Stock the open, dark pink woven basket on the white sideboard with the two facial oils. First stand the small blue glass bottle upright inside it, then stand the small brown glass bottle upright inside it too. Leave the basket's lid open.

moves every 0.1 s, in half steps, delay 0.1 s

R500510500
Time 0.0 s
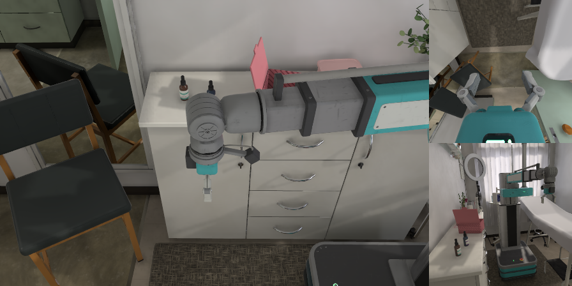C545 R499663387499600501498501400070e524616389

R500510512500496500500
R500510532499492497500
R499510555498486496500
R497510574499480495500
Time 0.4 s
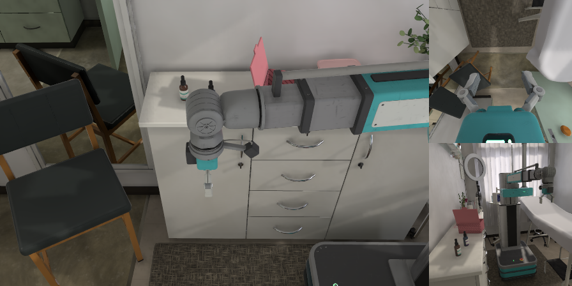C545 R499663391501600500503500400070e524616391

R498510589501476494500
R497510597501474494500
R497508602501474494500
R499508603504474493500
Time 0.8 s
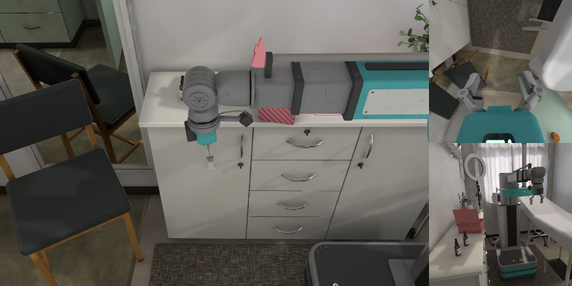C545 R499663411505600500521499402070e521616407

R499508603504472493500
R499508603504472493500
R496508604504472493500
R497508602504472493500
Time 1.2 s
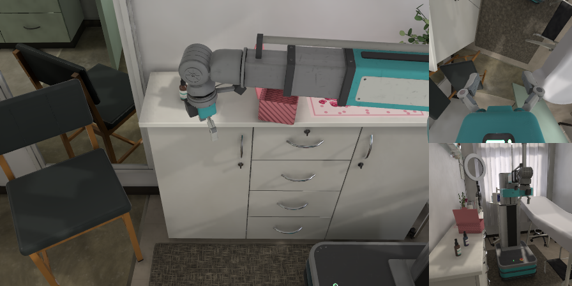C545 R499663433510599504540499408070e519616424

R497508602506474494500
R499508603506474494500
R499508603506472494500
R497508602506472494500
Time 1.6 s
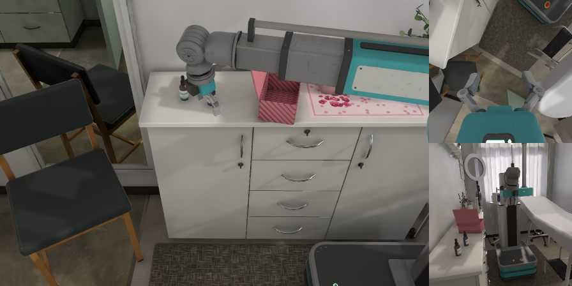C545 R499663455513599509558499419070e516616442

R497508602505472496500
R497508602506474497500
R497506602507474495500
R497506602507472495500
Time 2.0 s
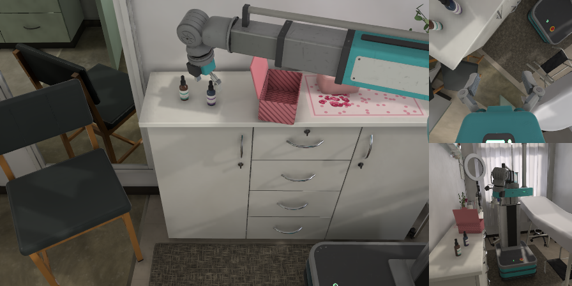C545 R499662478515598515573500432070e514616458

R497506602507472495500
R499506603508472498500
R497506602508474498500
R497506602506474497500
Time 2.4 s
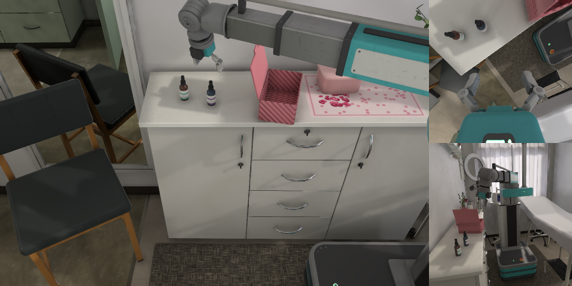C545 R498662500514596523586500449070e513616475

R496506599506474497500
R498506593508474498500
R499506578507478500500
R501506563505484499500
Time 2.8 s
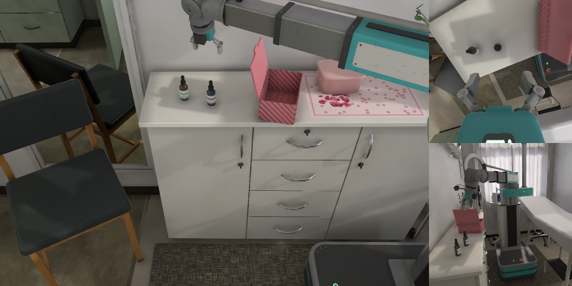C545 R498661521511595530594500466070e513616491

R500508544504488500500
R499508525503492499500
R499508511
hold
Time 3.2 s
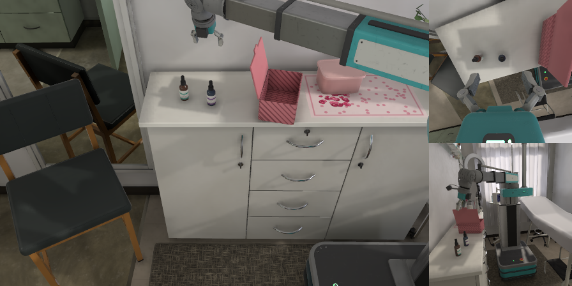C545 R498661529509594533597500474070e513616499

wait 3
R502510501
R502518501e503508499
R500532500e501522498
R500548500e501536498
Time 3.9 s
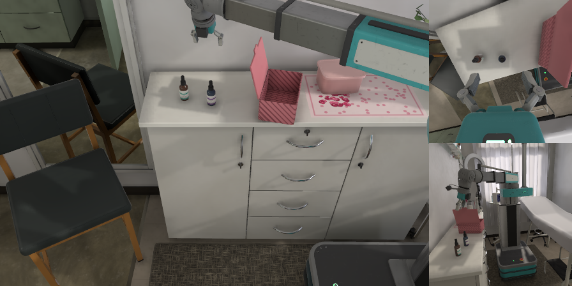C545 R498661529509594533596500474070e513616499

R500558500e502544501
R500568500e502546504
R500566500e502544504
R500566500e502544501
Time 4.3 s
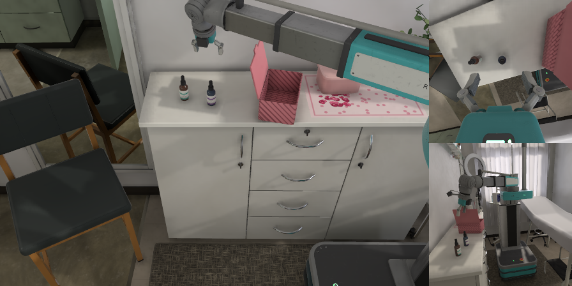C545 R498670529509594532596500474070e513625499

R500564500e503544499
R500564500e501544498
R500564500e503544499
R500564500e503544499
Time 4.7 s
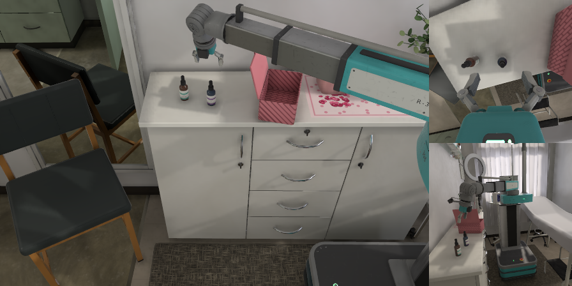C545 R498680529509594532596500474070e513635500

R500560500e501544498
R500552500e501544494
R500536500e500528496
R500518500502500501500
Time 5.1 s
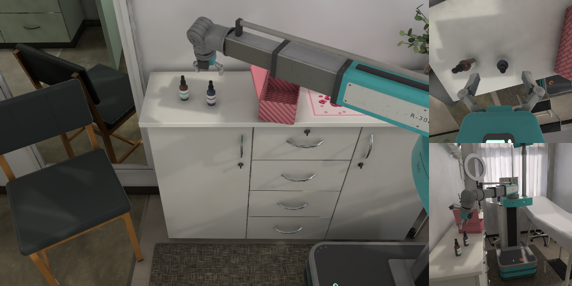C545 R498690529509594533596500474070e513645499

hold
hold
hold
hold
R501518498e500508500
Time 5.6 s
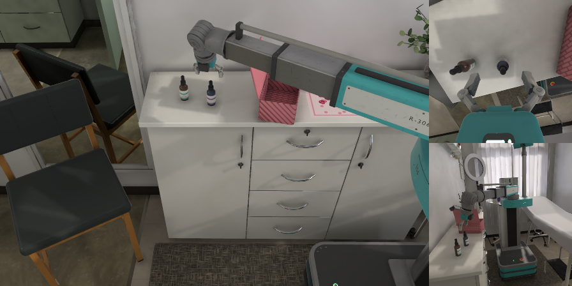C545 R498691529509594533596500474070e513646499

R500534500e500524500
R500552500e499538502
R500562500e501544503
R500568500e501546505
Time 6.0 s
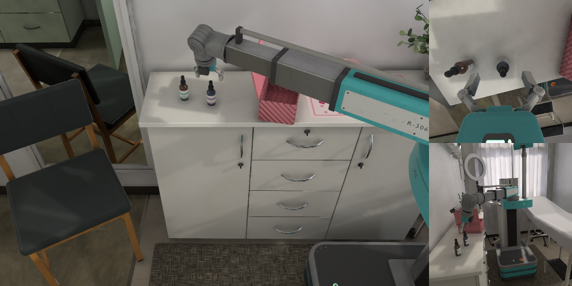C545 R498696529509594533596500474070e513651499

R500566500e500544504
R500564500e500544500
R500552500e499544497
R500536500e499526497
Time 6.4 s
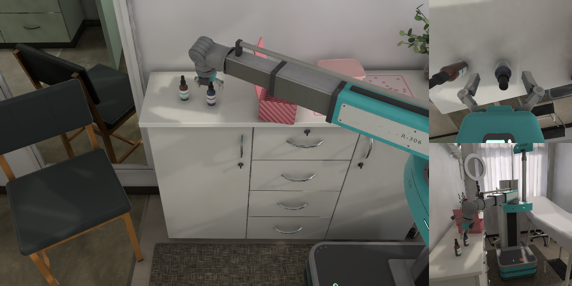C545 R498706529509594532596500474070e514661499

hold
hold
hold
hold
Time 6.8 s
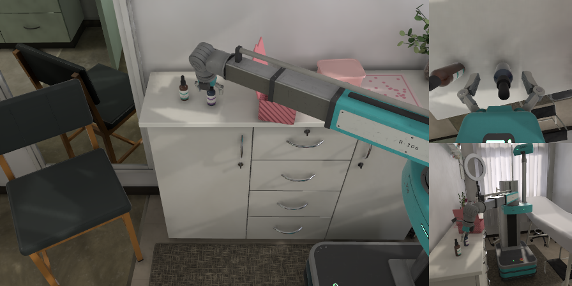C545 R498709529509594533596500474070e513665499

R506508494500500500490
R508508491500500500460
R505510491500500500460
R502510497498500499460
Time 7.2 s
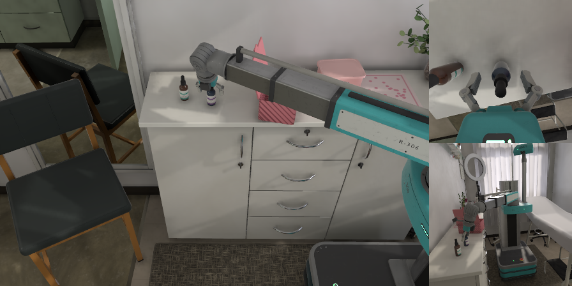C545 R499709528509594533596500474064e514665498

R500510500498500499460
R500510500500500500460
R500510500500500500461
hold
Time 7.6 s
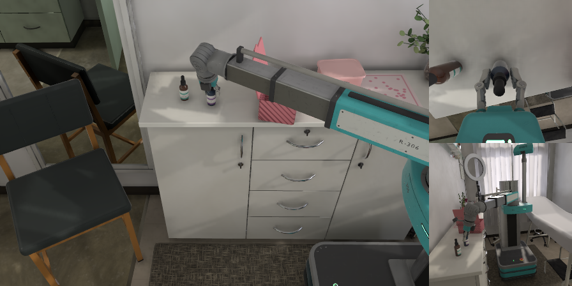C545 R499709528509594533596500474031e514665498

hold
R500510500
hold
hold
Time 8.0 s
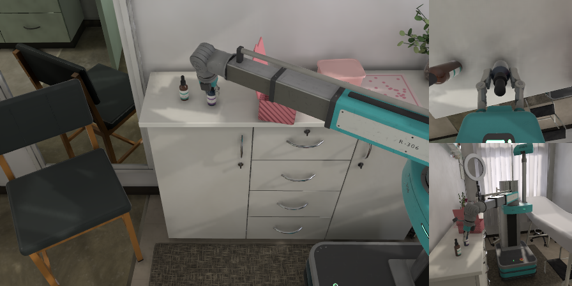C545 R499709528509594532596500474030e514664498

R500506500
R500496500e501486498
R500480500e501470498
R500464500e499460497
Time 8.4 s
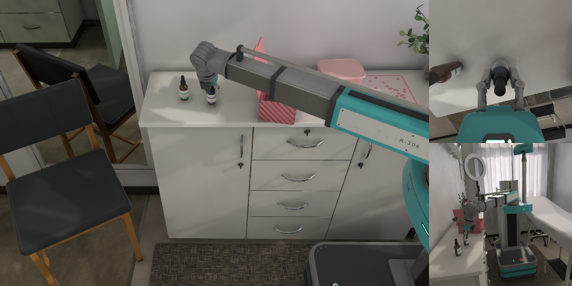C545 R499707528509594532596500474030e514663498

R500452500e499456495
R500450500e500456493
R500452500e500456496
R500452500e500456496
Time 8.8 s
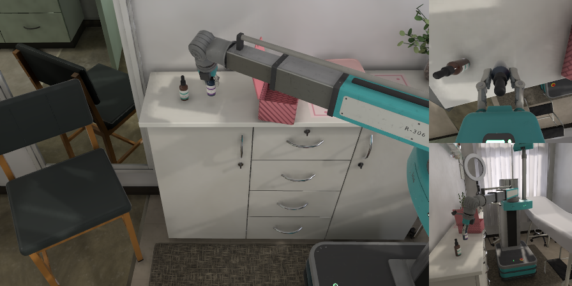C545 R499697528510594534596500474030e514654497

R500452500497500501500e501456498
R500454500e501456498
R500458500e503456499
R501468498e502456504
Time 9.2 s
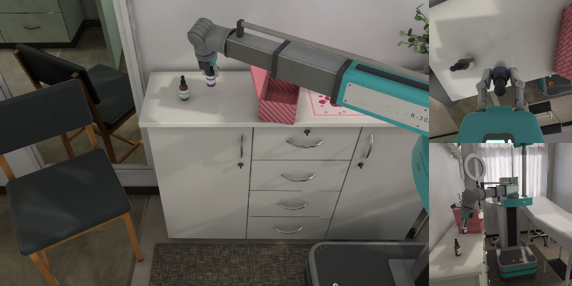C545 R499687528510594534596500474030e514644497

R501484498e503474502
R502502501
hold
hold
